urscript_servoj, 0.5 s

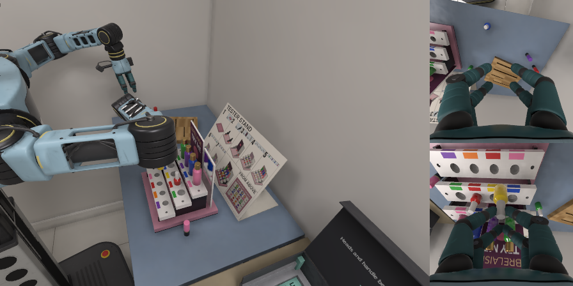R joints 97 34 -107 123 64 -87 15, 441 -112 191, 41 -18 -90, 24 97 -9, 9, tips 18 -13 130, 19 12 130, -19 7 131, -19 -4 131. L joints 88 58 -71 115 90 -100 -39, 453 219 311, 15 -2 -99, 10 100 0, 30, tips 18 23 131, 19 -23 131, -19 -23 131, -19 23 131. Torso joints 812. Base. Camera 168 -742 767, 50 61 -61, 80 -59 7
servoj([1.7005, 0.5896, -1.8616, 2.1448, 1.1178, -1.5211, 0.2596]) # right
rq_move(234) # right
set_thumb([0.018, -0.013, 0.130]) # right
set_index([0.019, 0.012, 0.130]) # right
set_middle([-0.019, 0.007, 0.131]) # right
set_ring([-0.019, -0.004, 0.131]) # right
servoj([1.5363, 1.0163, -1.2418, 2.0128, 1.5635, -1.7484, -0.6872]) # left
rq_move(187) # left
set_thumb([0.018, 0.023, 0.131]) # left
set_index([0.019, -0.023, 0.131]) # left
set_middle([-0.019, -0.023, 0.131]) # left
set_ring([-0.019, 0.023, 0.131]) # left
set_torso([0.812])
set_base([0.000, 0.000, 0.0000])

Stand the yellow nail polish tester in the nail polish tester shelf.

servoj([1.6938, 0.6602, -1.9089, 2.0423, 1.0874, -1.4387, 0.1131]) # right
rq_move(255) # right
set_thumb([0.018, -0.003, 0.126]) # right
set_index([0.019, -0.004, 0.123]) # right
set_middle([-0.019, -0.009, 0.122]) # right
set_ring([-0.019, 0.014, 0.121]) # right
servoj([1.5397, 1.0155, -1.2400, 2.0132, 1.5659, -1.7529, -0.6856]) # left
rq_move(186) # left
set_middle([-0.019, -0.024, 0.131]) # left
set_ring([-0.019, 0.024, 0.131]) # left
set_torso([0.810])
